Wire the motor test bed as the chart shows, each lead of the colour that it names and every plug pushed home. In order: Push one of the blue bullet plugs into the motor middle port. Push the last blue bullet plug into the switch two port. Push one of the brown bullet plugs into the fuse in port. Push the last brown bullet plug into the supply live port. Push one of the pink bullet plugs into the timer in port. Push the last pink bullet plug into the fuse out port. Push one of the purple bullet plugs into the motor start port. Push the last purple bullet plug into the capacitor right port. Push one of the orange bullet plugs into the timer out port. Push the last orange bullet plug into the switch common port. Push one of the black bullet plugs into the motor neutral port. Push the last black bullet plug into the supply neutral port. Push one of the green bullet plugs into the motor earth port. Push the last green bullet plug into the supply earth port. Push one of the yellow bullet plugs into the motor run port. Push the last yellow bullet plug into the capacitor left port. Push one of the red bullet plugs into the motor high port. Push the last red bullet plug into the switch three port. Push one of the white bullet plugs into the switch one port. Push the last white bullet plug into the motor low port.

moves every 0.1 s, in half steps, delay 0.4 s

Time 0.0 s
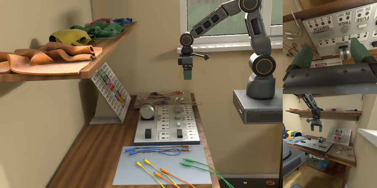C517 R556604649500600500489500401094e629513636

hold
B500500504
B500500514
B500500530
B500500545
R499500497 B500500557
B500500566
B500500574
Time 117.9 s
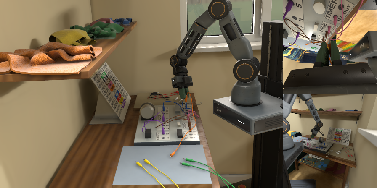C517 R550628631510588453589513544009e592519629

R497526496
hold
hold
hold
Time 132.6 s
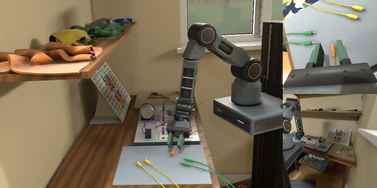C517 R525650543465554424409500542033e564542590

R500512500
hold
hold
R500504500501502498483
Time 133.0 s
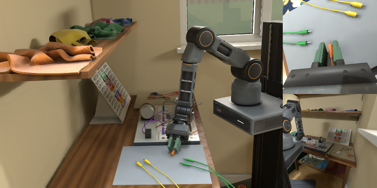C517 R523654543463555425410499543016e562545589

hold
hold
hold
hold
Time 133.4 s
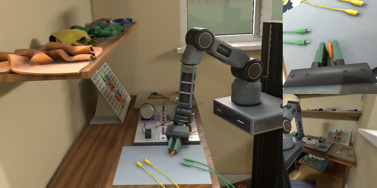C517 R523655543463554424410499543016e561546589

hold
hold
hold
R504484497498498499500
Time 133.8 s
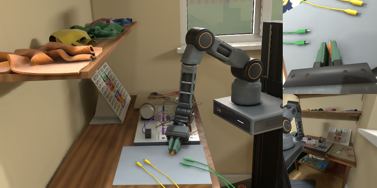C517 R523655543463554425410500544010e562546588

R505460494496498498500
R506426501497500496500
R511406514499500493500
R513398533502502487500
R516408548504504484500
R519426565511506478500
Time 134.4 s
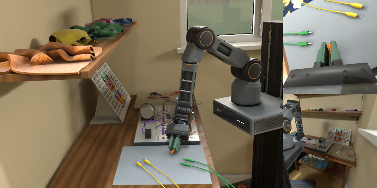C517 R523651543463554424410501544009e563543589

R519448579515508474500
R517468588519510471500
R517480593519512471500
R517492591521512470500
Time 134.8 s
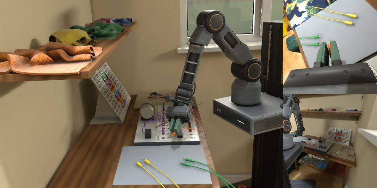C517 R526632549467557425411507545009e577527598

R517498591523512471500
R517500591523512471500
R519502592524512469500
R520502590526512470500
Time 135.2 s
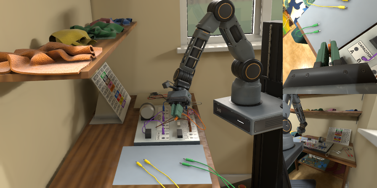C517 R530624566474571434417518552009e589518607

R518500589526512470500
R519498588525512472500
R519498583525512472500
R518498580527512473500
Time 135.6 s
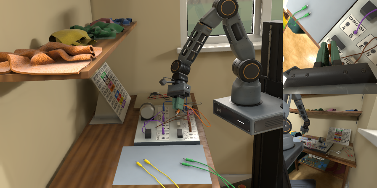C517 R535623585485584448426526562009e595515612

R518498580527512473500
R519500579528512471500
R520500577528512471500
R519502574527512473500
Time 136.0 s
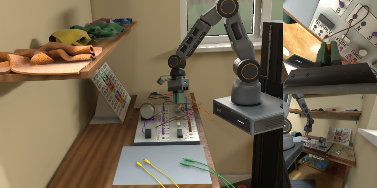C517 R539623602499593464438528573009e597515615

R519504574528512474500
R518510571528512474500
R519514570528512474500
R518518571528512474500
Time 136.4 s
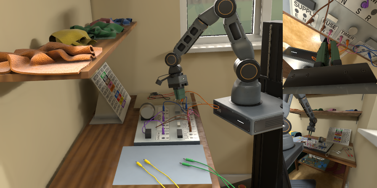C517 R543622618516597481450524583009e595515618

R519522570527510473500
R519534565527510473500
R519546561528510476500
R513564542520508483500
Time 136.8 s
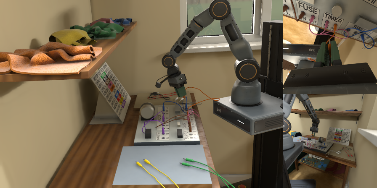C517 R547624633532595497462516591009e590518621

R505572521512504490500
R502562505
R501542498
R502520496
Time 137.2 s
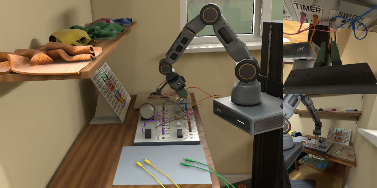C517 R551631647549586511471505596009e580524625

R501508498
hold
hold
R499508502
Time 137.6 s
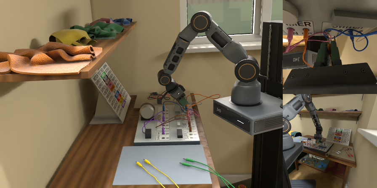C517 R552643649553583514473501596009e571532628

R501516503
R501520503
R501518503499500502500
R504512500
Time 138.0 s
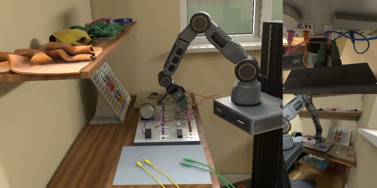C517 R552644649553584514473501596009e570532628

R508506497
R509502495
R511500496
R511500496
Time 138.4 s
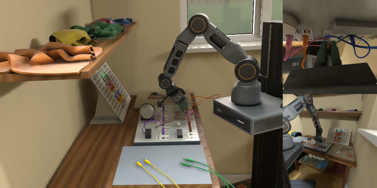C517 R552647650553584514473501596009e568534629

R511500496
R508500497
R500500500
R487498503
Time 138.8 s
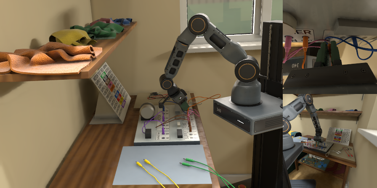C517 R554648649553584514473501596009e569534629

R479496507
R483496507
hold
hold
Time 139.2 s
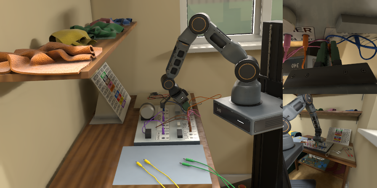C517 R555648648553584514473501596009e569533629

hold
hold
R501502498500502500500
R501504498
